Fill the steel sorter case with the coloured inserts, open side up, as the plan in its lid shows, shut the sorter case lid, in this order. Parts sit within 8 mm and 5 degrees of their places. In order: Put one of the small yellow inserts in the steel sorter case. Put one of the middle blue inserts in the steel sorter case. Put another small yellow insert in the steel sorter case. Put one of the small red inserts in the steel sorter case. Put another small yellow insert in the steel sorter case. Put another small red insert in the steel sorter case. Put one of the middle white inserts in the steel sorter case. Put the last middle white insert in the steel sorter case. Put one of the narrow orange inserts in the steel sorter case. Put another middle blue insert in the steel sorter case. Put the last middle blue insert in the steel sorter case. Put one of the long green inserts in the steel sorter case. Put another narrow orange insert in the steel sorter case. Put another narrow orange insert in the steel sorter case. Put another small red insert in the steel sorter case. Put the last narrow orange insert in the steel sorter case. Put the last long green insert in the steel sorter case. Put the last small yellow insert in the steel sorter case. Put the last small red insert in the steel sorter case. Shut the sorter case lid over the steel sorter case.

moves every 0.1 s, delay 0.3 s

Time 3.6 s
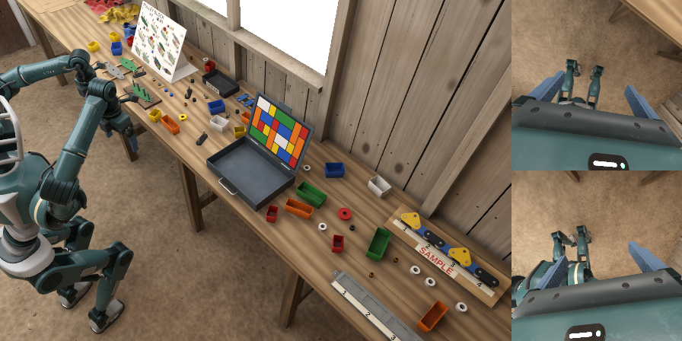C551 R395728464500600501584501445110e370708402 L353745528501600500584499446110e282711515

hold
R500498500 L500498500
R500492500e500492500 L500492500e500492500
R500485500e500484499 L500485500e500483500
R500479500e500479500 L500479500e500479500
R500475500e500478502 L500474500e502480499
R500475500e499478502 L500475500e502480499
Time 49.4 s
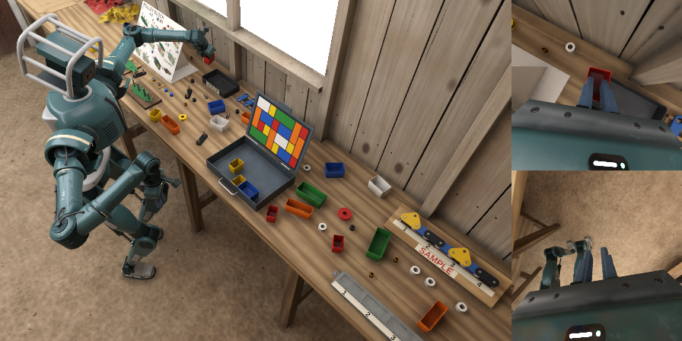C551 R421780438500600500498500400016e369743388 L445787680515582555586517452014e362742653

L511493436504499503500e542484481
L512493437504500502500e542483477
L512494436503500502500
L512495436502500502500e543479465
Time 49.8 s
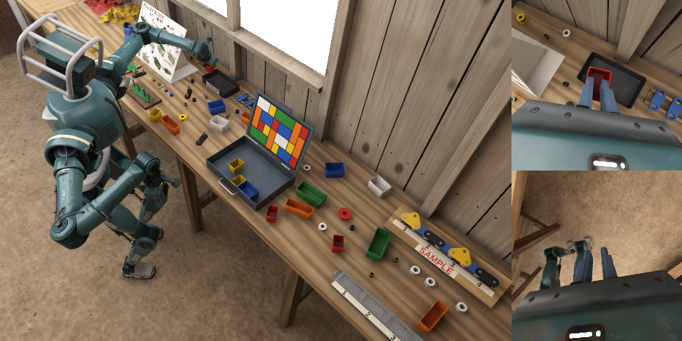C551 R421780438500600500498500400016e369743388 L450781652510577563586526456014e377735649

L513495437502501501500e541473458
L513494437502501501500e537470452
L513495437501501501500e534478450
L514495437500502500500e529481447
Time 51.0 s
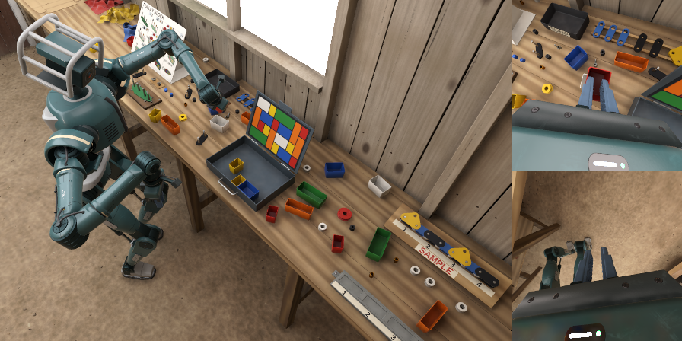C551 R421780438500600500498500400016e369743388 L470775567515577562581526448014e419714591

L510530440488509496500
L508533445490508497500
L505532462493506498500
L503527481496504499500
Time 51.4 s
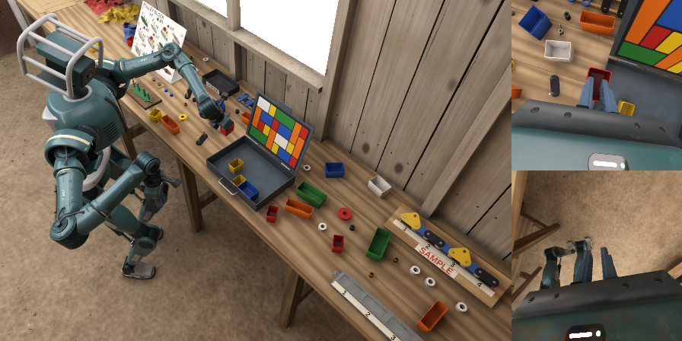C551 R421780438500600500498500400016e369743388 L477783538527586543574510434014e423721577

L502516495
hold
hold
hold
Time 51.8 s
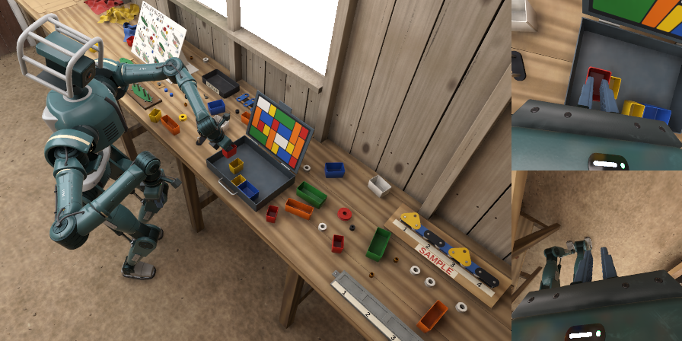C551 R421780438500600500498500400016e369743388 L479796521532589531568501427014e425730567

hold
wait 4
L500503500500501500500
L500507500
L500510500
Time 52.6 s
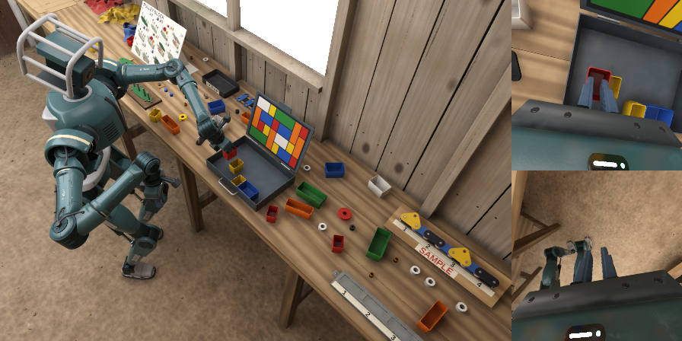C551 R421780438500600500498500400016e369743388 L480798521533589530568500427014e425731567

L500512500
L500516500
L501519499
L501519499
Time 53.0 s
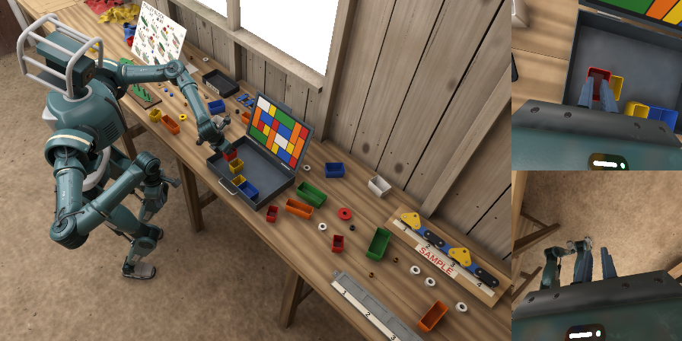C551 R421780438500600500498500400016e369743388 L480801521533589530567500426014e425732567

L500516499
L500512499
L500509500
hold
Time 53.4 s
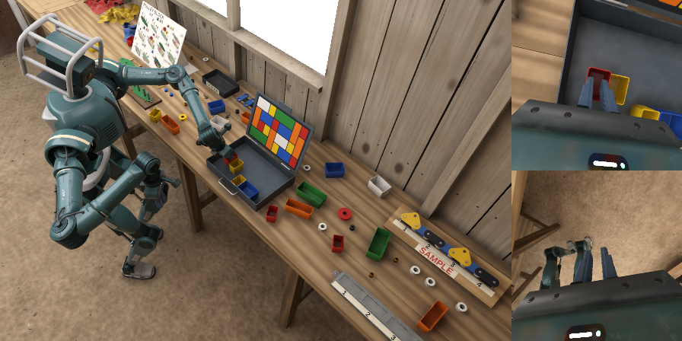C551 R421780438500600500498500400016e369743388 L480809521533589530567500426014e426736566

L500501500
hold
L500501500500500500493
hold
hold
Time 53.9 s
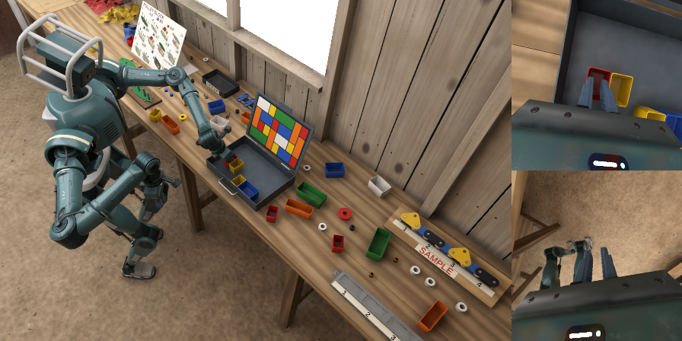C551 R421780438500600500498500400016e369743388 L480812521533589530567500426014e426739565

hold
hold
hold
L500488500
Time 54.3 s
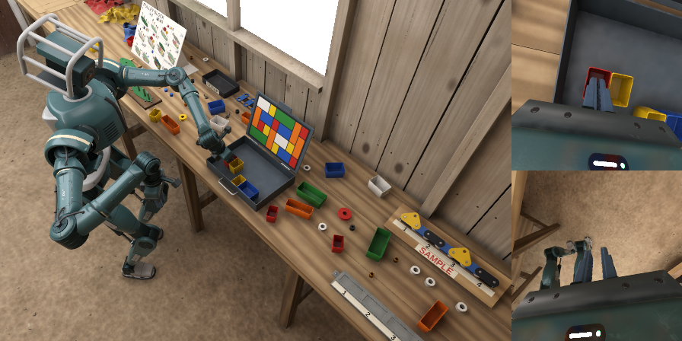C551 R421780438500600500498500400016e369743388 L480812521533589530567500426003e426739565

L498475502
L492464512499503501500
L483459525497507503500
L475466537496510505500
L470477545496512507500
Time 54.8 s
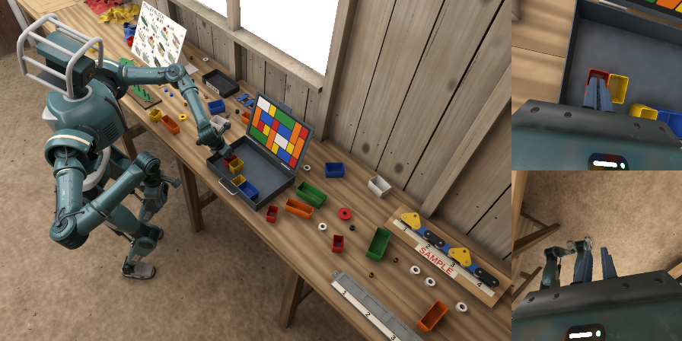C551 R421780438500600500498500400016e369743388 L479805522533589530567500426003e426735566

L467484548496514508500
L465488550496515509500
L463490551496516510500
L464491550496516510500
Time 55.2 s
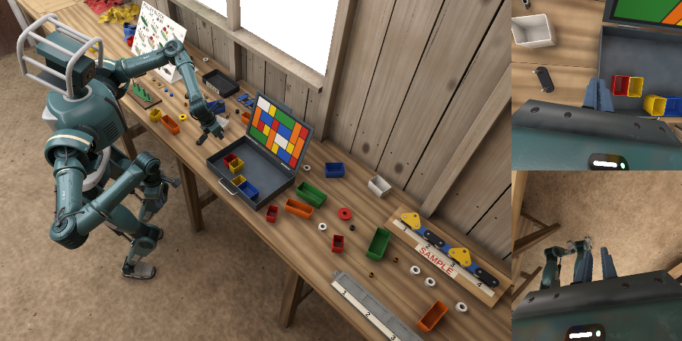C551 R421780438500600500498500400016e369743388 L468791538530593519554500416003e423724591

L464491550497516511500
L464491550498516511500
L464491551499516510500
L464490552499515509500
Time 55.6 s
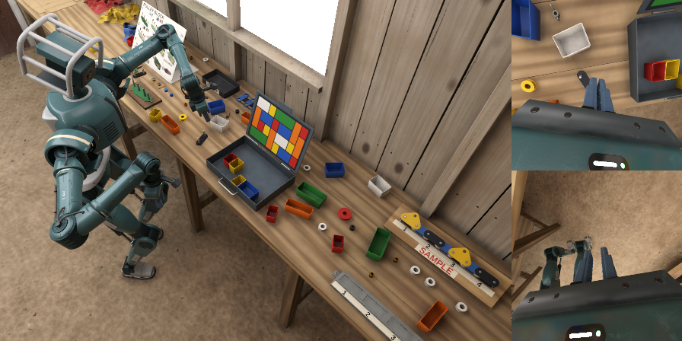C551 R421780438500600500498500400016e368743388 L452787560520598506532499405003e410723620

L464490552499514509500
L465491550500512508500
L473493540501508506500
L481495527501505504500
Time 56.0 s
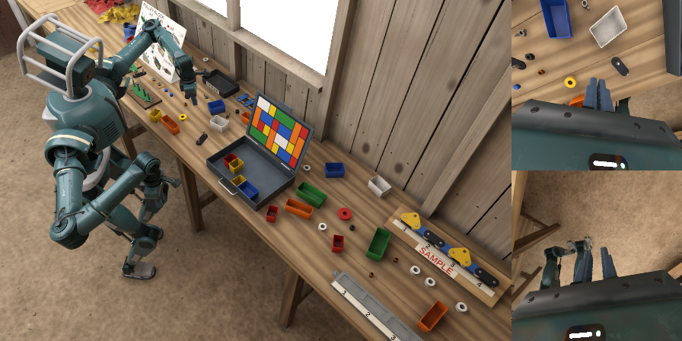C551 R421780438500600500498500400016e368743388 L436782583508600500509500400003e390728641

L491498514
hold
L500500501
hold
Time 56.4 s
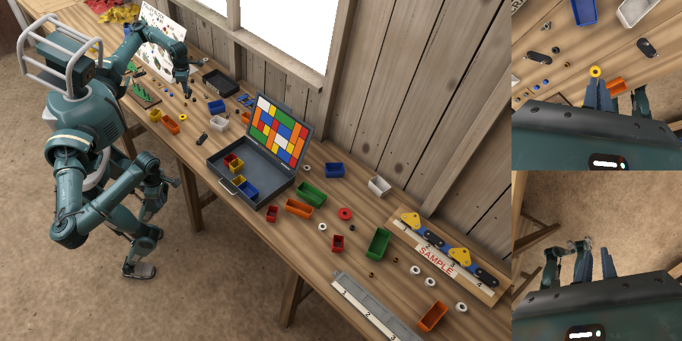C551 R421780438500600500498500400016e368743388 L425779598501600500498500400003e373734650

B500500501
B499502506
B497506516
B495510527
B493514538
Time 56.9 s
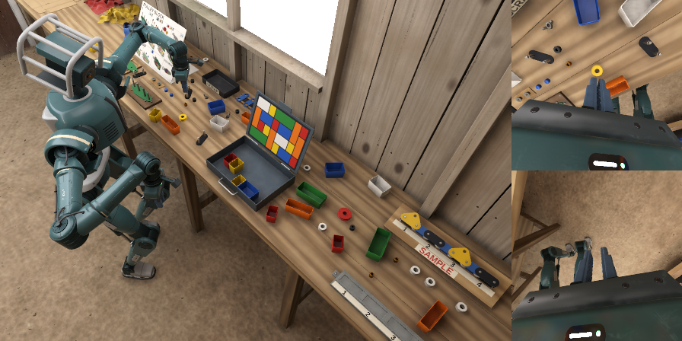C551 R421780438500600500498500400016e369743388 L425779598500600500498500400003e372735650

B491518549
B489520557
B487522564
B486524569
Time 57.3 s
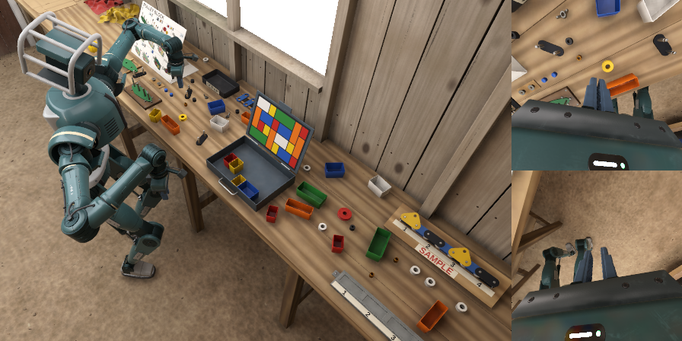C551 R425780449500600500505500400016e377743395 L416779609500600500506500400003e360735657

B485526574
B485527576
B485527577
B485526575
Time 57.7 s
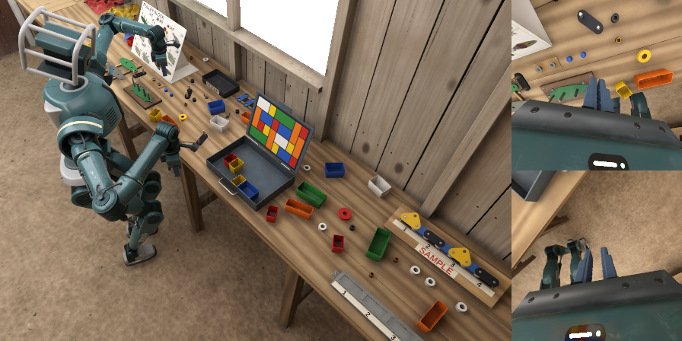C551 R432780477500600500525500403016e395743415 L392779632500600500525500403003e327735669

L500500499 B486525572
B487524567
B488522562
B489519554
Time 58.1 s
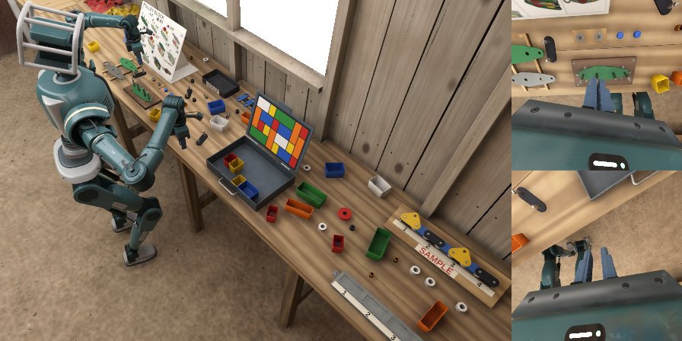C551 R432780513500600500547500412016e411743444 L357780655500600500547500412003e285735674

B491515544
B494512534
B496508524
B498504513
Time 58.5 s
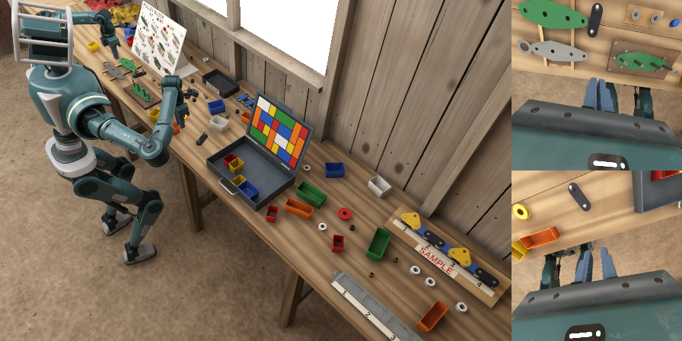C551 R426779542500600499563500422016e418743469 L325780666500600500563500422003e251735672

B500502506
B502504510
B503508521
B504513533
